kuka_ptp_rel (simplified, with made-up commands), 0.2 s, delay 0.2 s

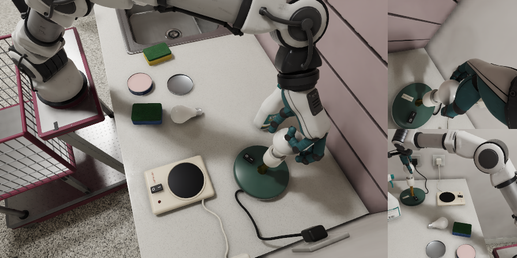R joints 54 38 20 63 -47 62 46, 752 -674 219, -21 -5 -98, 25 -97 -1, 65, tips 14 7 125, 23 87 126, 6 87 126, -10 40 66. Camera 472 -778 657, 22 42 -88, 91 -41 3

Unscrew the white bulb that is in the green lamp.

PTP_REL {A1 -1.82, A2 3.68, A3 -2.02, A4 -7.30, A5 0.78, A6 7.19, A7 3.73}
GRIP(57.3)
SET_thumb({thumb_x 1.0, thumb_y 8.9, thumb_z 0.0})
SET_index({index_x 0.0, index_y -4.2, index_z 0.0})
SET_middle({middle_x 0.2, middle_y -5.8, middle_z 0.0})
